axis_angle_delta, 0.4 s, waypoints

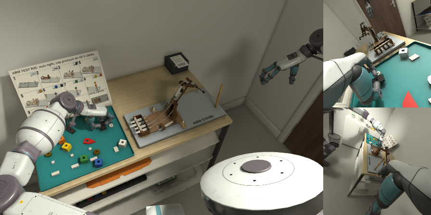R 804 -449 222, 0 1 -100, 9 100 1, 119, tips 21 -14 152, 30 130 154, 6 130 155. L 744 426 22, 4 -11 -99, -36 93 -12, 7, tips 24 -37 134, 27 -76 135, 9 -54 81. Base. Camera -36 240 1015, 66 -9 -75, -10 -99 4

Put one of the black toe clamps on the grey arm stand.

right position: 0.0 0.0 0.0; thumb: 0.0 0.0 0.0; index: 0.0 0.0 0.0; middle: 0.0 0.0 0.0
left position: 0.0 0.0 1.9; gripper: 0.0; thumb: 0.2 -1.4 -0.6; index: 0.1 1.3 -0.7; middle: 0.0 -0.1 -0.3
base: 0.0 0.0 0.0
